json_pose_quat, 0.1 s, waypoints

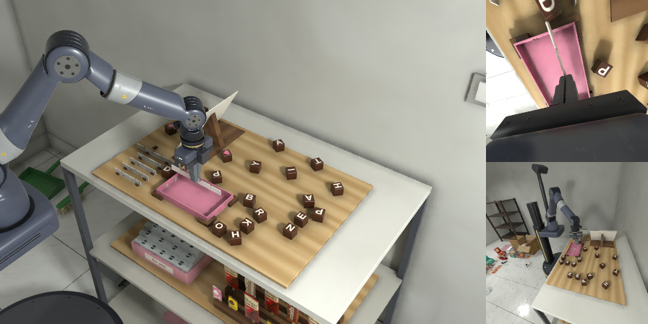R 472 -329 75, 1 2 -100, 100 0 1, 1. Base. Camera -382 -1138 1085, 62 46 -63, 60 -80 0
{"arm": {"position": [0.472, -0.329, 0.075], "rotation": [0.003, -0.708, -0.706, -0.009], "gripper": 0.001}, "base": [0.000, 0.000, 0.000]}

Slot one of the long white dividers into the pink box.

{"arm": {"position": [0.472, -0.334, 0.068], "rotation": [-0.001, -0.710, -0.704, -0.004], "gripper": 0.000}}
